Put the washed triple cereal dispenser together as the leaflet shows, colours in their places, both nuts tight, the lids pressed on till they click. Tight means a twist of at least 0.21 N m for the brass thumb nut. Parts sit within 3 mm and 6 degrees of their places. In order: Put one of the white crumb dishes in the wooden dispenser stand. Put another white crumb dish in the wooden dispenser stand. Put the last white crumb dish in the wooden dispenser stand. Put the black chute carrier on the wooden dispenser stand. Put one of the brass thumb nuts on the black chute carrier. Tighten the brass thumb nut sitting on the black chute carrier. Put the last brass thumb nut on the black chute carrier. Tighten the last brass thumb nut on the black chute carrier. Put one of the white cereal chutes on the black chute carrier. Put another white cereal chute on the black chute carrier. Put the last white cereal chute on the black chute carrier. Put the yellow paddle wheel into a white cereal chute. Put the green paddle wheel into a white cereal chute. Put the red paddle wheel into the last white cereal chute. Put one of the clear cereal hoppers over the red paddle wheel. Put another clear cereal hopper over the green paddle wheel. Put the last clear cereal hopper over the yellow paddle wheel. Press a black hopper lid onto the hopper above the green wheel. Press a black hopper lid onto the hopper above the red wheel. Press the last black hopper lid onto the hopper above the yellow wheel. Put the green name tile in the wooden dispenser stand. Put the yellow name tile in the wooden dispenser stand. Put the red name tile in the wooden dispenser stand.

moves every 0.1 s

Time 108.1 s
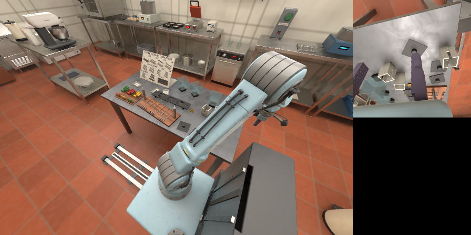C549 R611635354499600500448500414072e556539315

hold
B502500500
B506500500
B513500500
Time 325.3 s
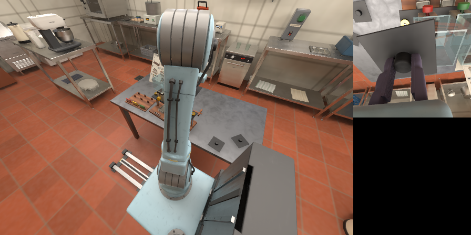C549 R515599393500600500414500550024e503520317

R459501532500506500500e495509525
R458502532500507500500
R460504531501506500500
R462508529501505500500
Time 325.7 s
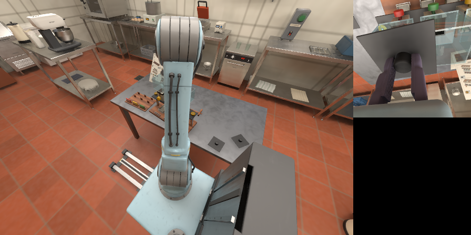C549 R497600406500600499419501558024e500524328

R466512525500505501500
R476513519500504501500
R485511512
R494506504
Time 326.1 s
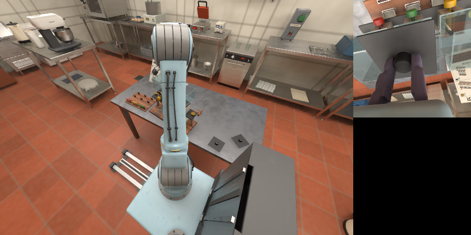C549 R486605414500600499422500563024e496529337

hold
R500500500
hold
R501500502
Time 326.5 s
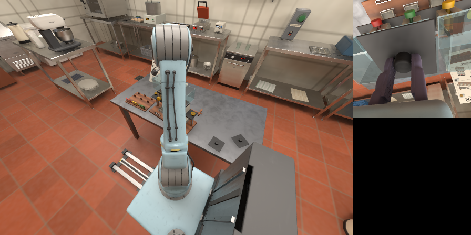C549 R485606415500600500422500563024e495529338

R505500509
R508501517
R508502519
R507501515
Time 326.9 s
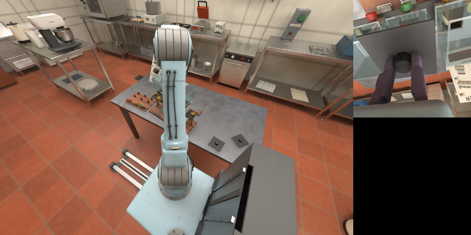C549 R488606421500600499422500563024e496532342

R504503508
R501505502
R500506500500500499500
R500506500
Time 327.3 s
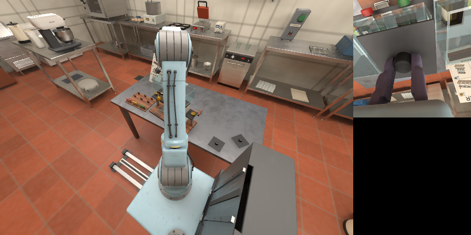C549 R489608423500600500422500563024e496534345

R500507500
R500507500
R500508500
R500508500
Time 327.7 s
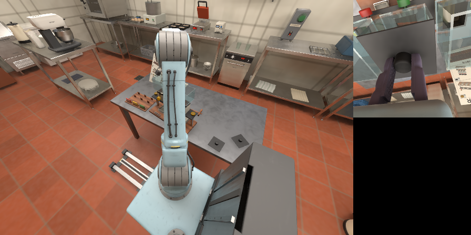C549 R489610423500600500422500563024e496534346

hold
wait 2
R500504500
R500501500500500500515
R500500500500500500512
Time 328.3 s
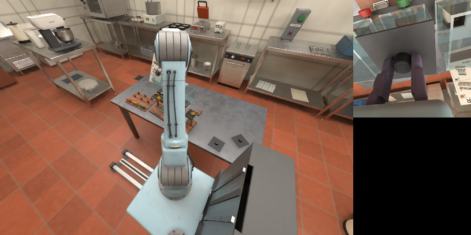C549 R489610423500600500422500563032e496534345

hold
hold
R500498500
R500493501
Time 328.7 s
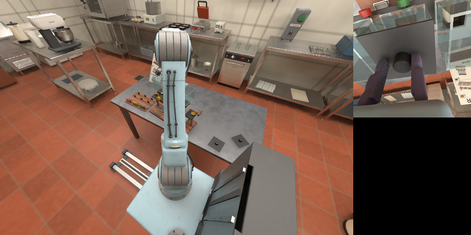C549 R489610423500600500422500563036e496534345

R499487501
R499480500
R502477499500500500506e504496495
R509485495500501500500
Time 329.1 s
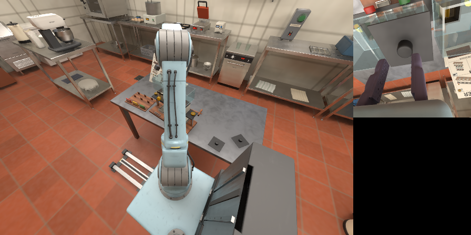C549 R489602423500600500422500563040e497533344

R519495490500502500500
R530502484500504500500
R540505480500505500500
R546506476500506500500
